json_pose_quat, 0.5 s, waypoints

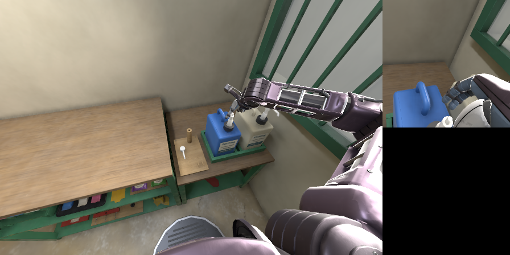R 493 -294 356, 19 29 -94, 69 -72 -9, 59, tips 12 4 105, 20 75 106, 5 75 106, -8 35 54, -18 33 49. Base. Head -14 49. Camera 126 -23 734, 64 -16 -75, -25 -97 0
{"arm": {"position": [0.493, -0.294, 0.356], "rotation": [0.103, -0.915, -0.362, -0.142], "gripper": 0.059, "thumb": [0.012, 0.004, 0.105], "index": [0.020, 0.075, 0.106], "middle": [0.005, 0.075, 0.106], "ring": [-0.008, 0.035, 0.054], "little": [-0.018, 0.033, 0.049]}, "base": [0.000, 0.000, 0.000], "head": [-0.251, 0.850]}

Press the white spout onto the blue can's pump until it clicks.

{"arm": {"position": [0.497, -0.186, 0.345], "rotation": [0.040, -0.763, -0.644, -0.044], "gripper": 0.058, "thumb": [0.013, 0.003, 0.104], "index": [0.020, 0.075, 0.105], "middle": [0.005, 0.074, 0.106], "ring": [-0.008, 0.034, 0.055], "little": [-0.018, 0.033, 0.050]}}
